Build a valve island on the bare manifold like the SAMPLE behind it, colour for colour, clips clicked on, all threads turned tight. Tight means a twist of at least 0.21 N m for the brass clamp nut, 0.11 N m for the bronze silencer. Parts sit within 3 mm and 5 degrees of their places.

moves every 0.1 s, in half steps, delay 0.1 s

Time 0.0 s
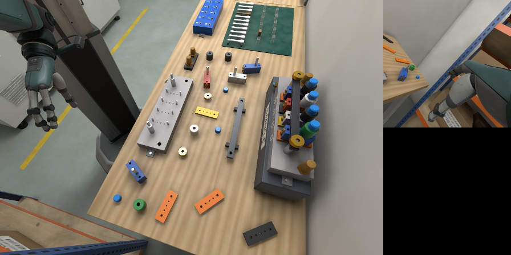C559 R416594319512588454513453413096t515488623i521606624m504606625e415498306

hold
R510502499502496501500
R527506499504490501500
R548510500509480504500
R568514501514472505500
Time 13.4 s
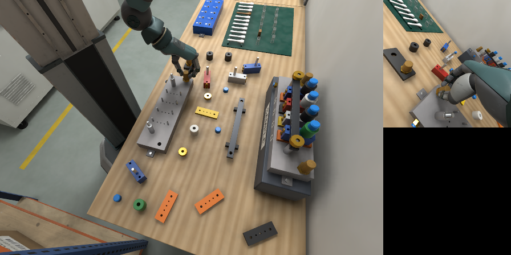C559 R492617376498600499600501494012t516532624i522558625m504561625e493480372

R498504500
R500500500
Rt499513496i499493498m501497499
hold
hold
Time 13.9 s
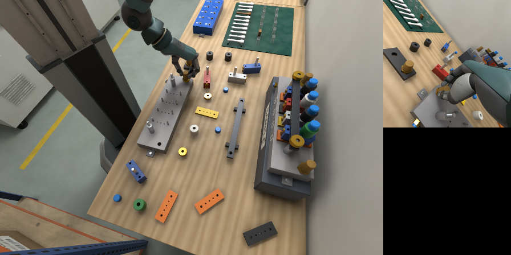C559 R492617376499600499600501494013t516531624i522558625m504560625e493481372

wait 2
Rt499512496
R501500498t500506498i500497499m500498499
Rt500499500i500501500m500501500
Rt500498500i500503500m500503500
Rt500496500i500505500m500505500
Rt499489500i500515500m500511501
Rt499476500i500525500m500520501
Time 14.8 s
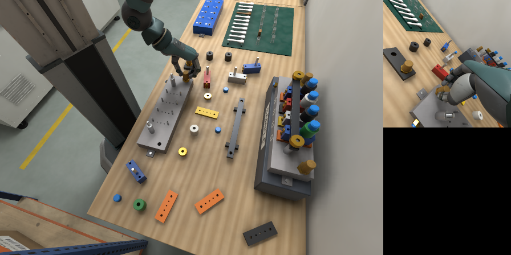C559 R492617376499600499600501494025t516526624i522565625m504566625e493481372

Rt499475500i499527500m500525500
Rt500483500
hold
Rt500498500m500503500
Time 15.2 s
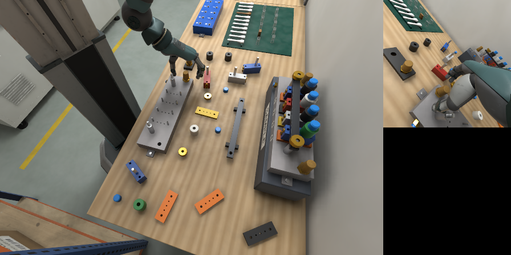C559 R492617376499600499600501494075t515501625i521592625m504591625e493481372

hold
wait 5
R500490500
R500476500
R498466500
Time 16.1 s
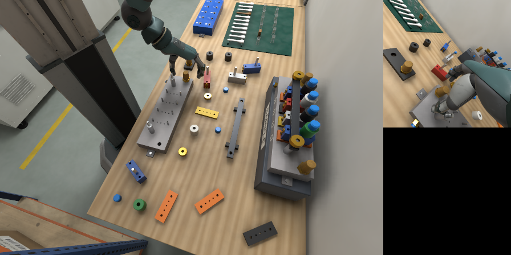C559 R492614376499600499600501494075t515501625i521592625m504592625e492478372

R498462500
R493468504
R488478509501500498500
R483488513501498498500
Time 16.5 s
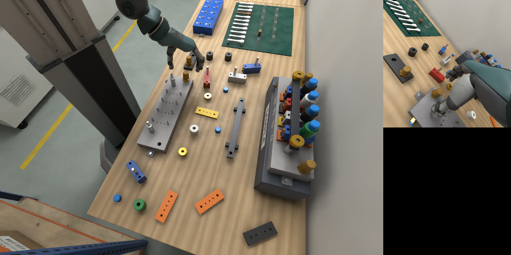C559 R490608377500600500600500494075t515501625i521592625m504592625e491472373

R479496514
R481506513500496500500
R483516513500496500500
R490526509
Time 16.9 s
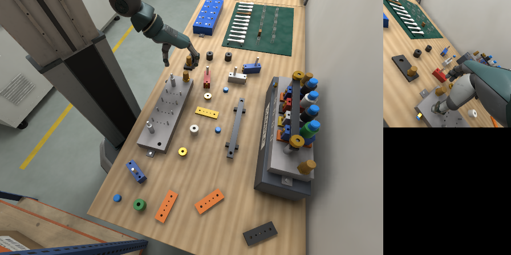C559 R487609380500600500600500496075t515501625i521592625m504592625e492475376

R495532505
R500534502
R500532500
R485522500
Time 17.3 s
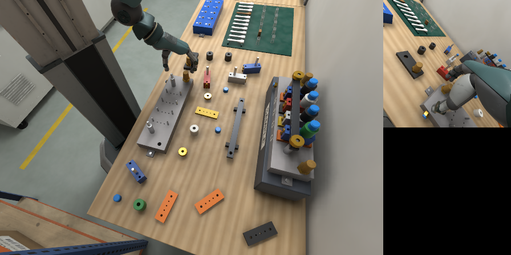C559 R486616380500600500600500497075t515501625i521592625m504592625e493483376

R464508497500502498500
R462502487500506498500
R474502471500512500500
R485504458500516502500m498490500
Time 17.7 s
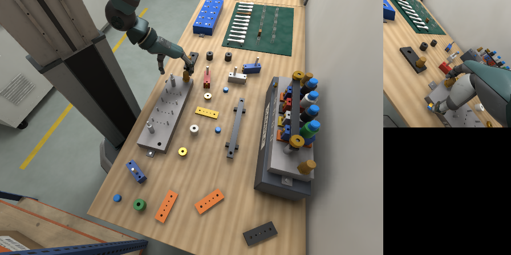C559 R482617378501600500600499493082t515501625i521593625m507603625e494487373

R486504452500518502500m497485501
R500502459500516502500i496492501m498486500
R529500474500508502500i495485502m500496500
R542498502500496500500i498488501m500502500
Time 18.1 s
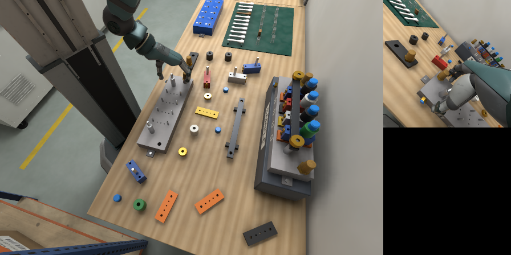C559 R483618371500600501599500484074t515501625i521592625m503588625e493486366

R532498529500488500500i499498500
R512498540500484500500i500502500m500503500
R498498542500484500500i501503500
R479498530500490500500i501502500
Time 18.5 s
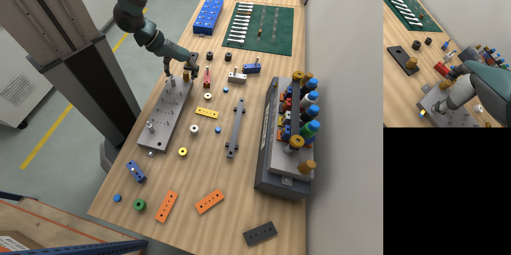C559 R487618379500600500600500496075t515501625i521591625m504592625e494484374

R460500512
R461500491500504500500
R474500471500512500500
R483500459500516500500m499489501
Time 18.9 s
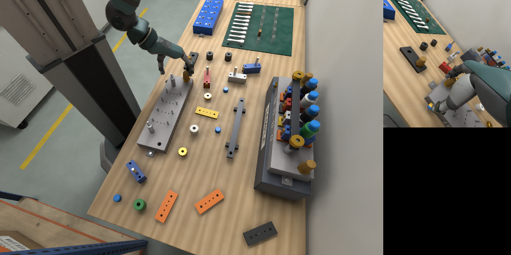C559 R482618378501600500600499493082t515501625i522593625m506604624e494487373

R486500454500518502500m498485501
R502500460500516502500i496493501m500486500
R528500472500508500500i494485503m500496500
R539500500500498500500i496487502m500502500
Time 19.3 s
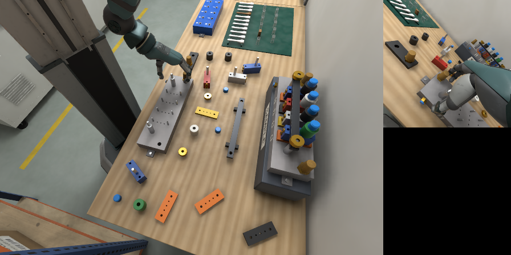C559 R485618371501600500599499485073t515501625i521591626m504588625e493486366

R532500529500488500500i498497500m500504500
R515498542500484500500i500502500
R498498540500484500500
R491500529500490500500i501502500
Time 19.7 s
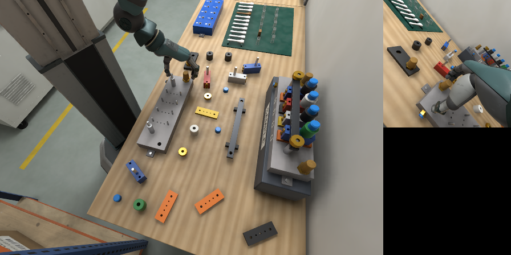C559 R487617378500600500600500494075t515501625i521591626m504591625e493484374

hold
R499500504
hold
hold
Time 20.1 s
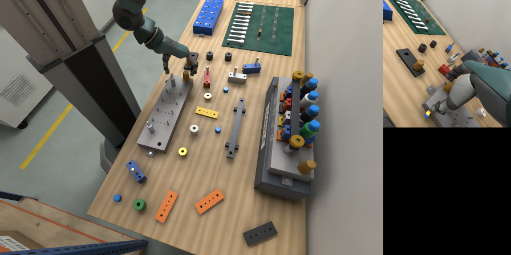C559 R486618380500600500600500496075t515501625i521592626m504591625e494484376

R486500501
R465500501
R462498489500504500500
R475500473500512500500
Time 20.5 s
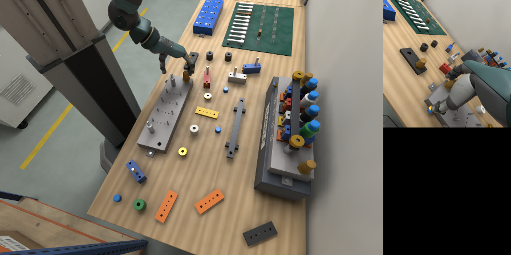C559 R482617380501600500600499496080t515501625i521592626m506601625e494487375

R485500458500516500500m498490501
R486500452500518500500m497484501
R500500459500516502500m499484500
R528498472500508502500i494486502m500494500
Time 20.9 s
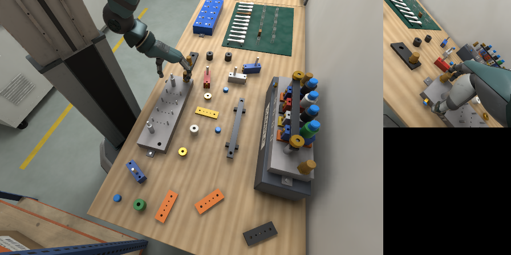C559 R481618373500600500599500486078t515501625i523601624m504589625e493487367

R539498500500498500500i496486502m500502500
R532500529500488500500i499496500m500504500
R513500542500484500500i500501500m500504500
R498500540500484500500i501503500
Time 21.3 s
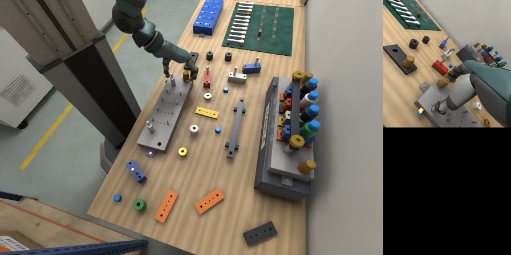C559 R487617378500600500600500493074t515501625i521590626m504591625e493484372

R478500528
R460500512
R461500491500504500500
R474500471500510500500
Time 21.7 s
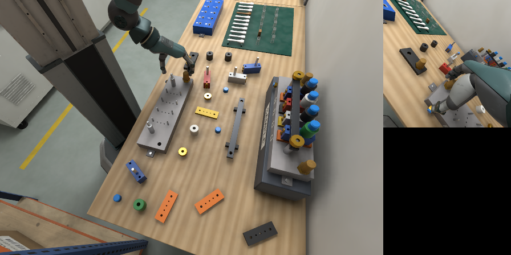C559 R482617380501600500600500495080t515501625i521591626m505601625e494487375

R485500458500516500500m499489500
R486500452500520500500m498484500
R500500459500516502500i496494500m499484500
R529498474500508502500i494486502m500495500
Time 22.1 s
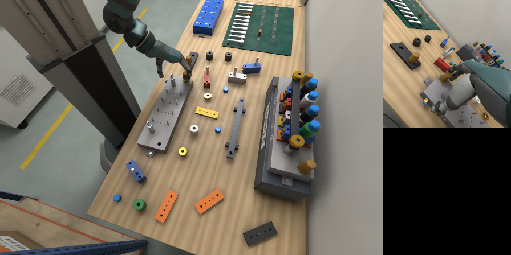C559 R481618373500600500599500486078t515501625i523600624m504589625e493487367

R539498500500496500500i496487501m500502500
R532500529500488500500i498496500m500504500
R513500542500484500500i500501500
R498500540500484500500i501503500m500502500
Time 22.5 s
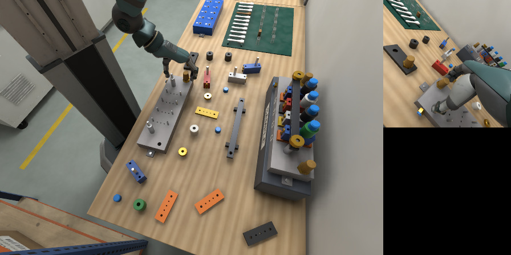C559 R487617378500600500600500493074t515501625i520590625m504591625e493484372

R478500528
R460500512
R461500491500504500500
R474500471500512500500
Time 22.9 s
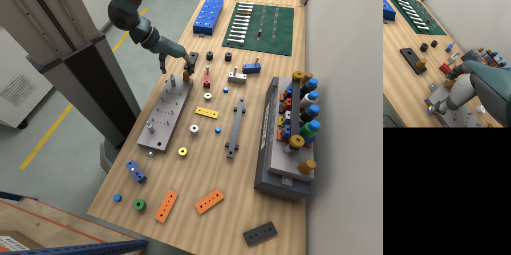C559 R482617379501600500600499495081t515501625i521591625m507603624e494487375

R485500458500516500500m498489501
R486500452500518502500m497484501
R502500458500516502500i496494501m499484501
R528500472500508500500i494486503m500494500
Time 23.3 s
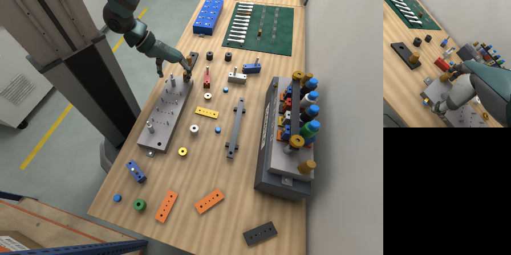C559 R482618372500600501599500485075t515501625i522596625m504588625e493487367

R539500500500498500500i496487502m500502500
R530498530500488500500i499497500m500504500
R513498542500484500500i500501500m500504500
R498500540500484500500i501503500
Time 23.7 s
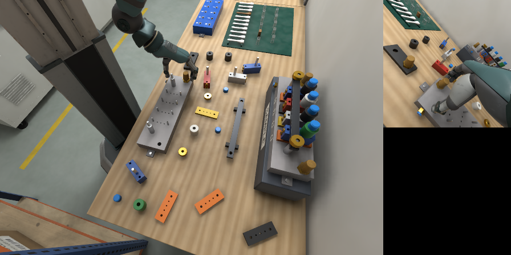C559 R487617377500600500600500492074t515501625i520590626m504591625e493484372

R480500528
R460500512
R461500491500504500500
R474500471500512500500
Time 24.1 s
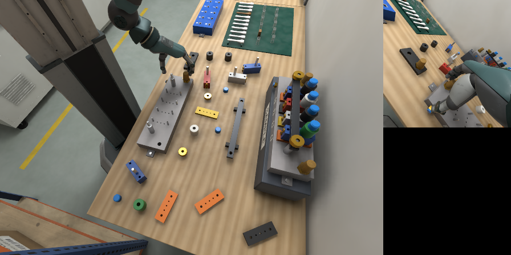C559 R482617380501600500600499495080t515501625i521591626m505601625e494487375

R485500458500516500500m499489500
R486500452500518502500m498484500
R500500461500514502500i496494500m499485500
R529500474i494486502m500495500
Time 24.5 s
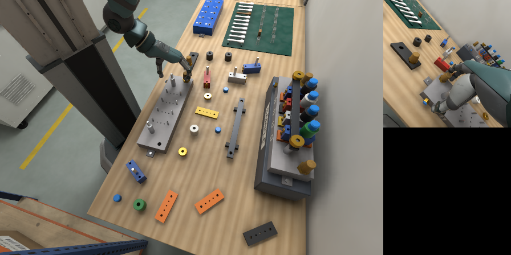C559 R482617372500600500599500486076t515501625i522597625m504588625e493487367

R539500500500498500500i496486501m500502500
R532500527500488500500i498495500m500504500
R512498540500484500500i500501500
R498498542500484500500i501503500
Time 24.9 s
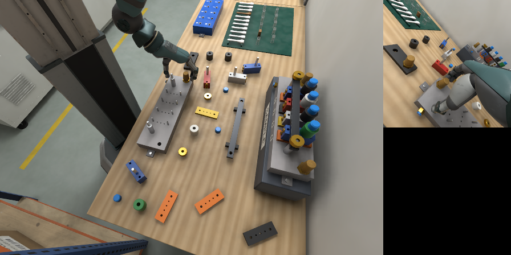C559 R487617378500600500600500493074t515501625i520590625m504591625e493484372

R493500531i501503500
R496500516500496500500
hold
R500500500
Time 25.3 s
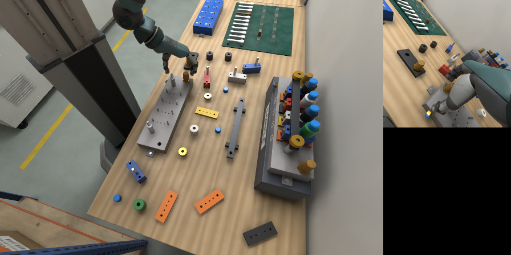C559 R486617380500600500600500497075t515501625i521591625m504591625e494484376

hold
R485500500
R465500499
R462500487500506498500
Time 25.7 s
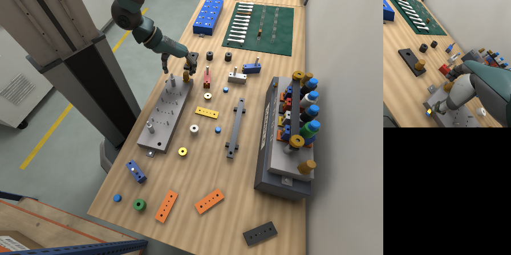C559 R482617380500600500600500496078t515501625i521592625m505598625e494486376

R476500471500512500500
R485500458500518502500m498490501
R486500452500520502500m497485501
R500500459i496495501m498485501
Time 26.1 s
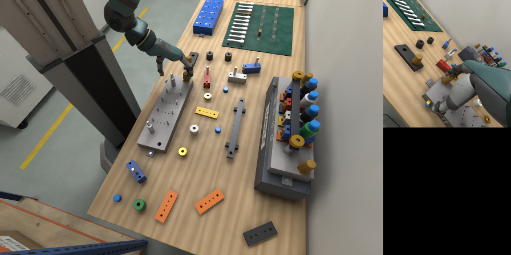C559 R481618375500600500599500488082t515501625i527603623m504593625e493487369

R528500472i495486502m500494500
R539500500500498500500i497487502m500501500
R530500528500488500500i499496501m501504500
R512498540500484500500i500501500
